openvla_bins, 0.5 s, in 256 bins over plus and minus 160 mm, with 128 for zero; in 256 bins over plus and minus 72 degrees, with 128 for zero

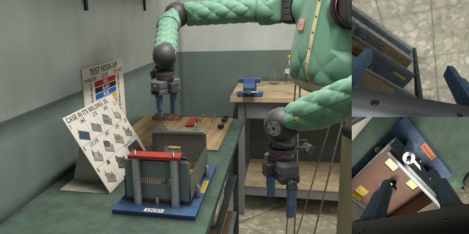R -33 -19 1500, 4 97 24, 67 -20 71, 59. L 271 221 1048, 4 97 24, 18 23 -96, 110. Base. Camera 583, -4 -97 -24

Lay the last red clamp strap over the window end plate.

147 116 233 128 149 133 136 128 128 128 128 128 128 255 128 128 128
